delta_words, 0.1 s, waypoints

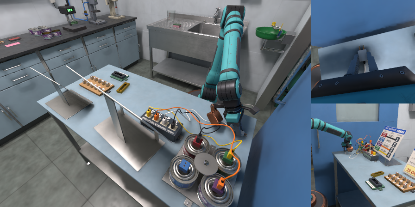R 390 561 418, 41 87 -28, -57 0 -82, 24. Base. Camera 584, -1 67 74, 100 2 0

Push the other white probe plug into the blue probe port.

R up 25 tipaway 0 close 24 B500500500
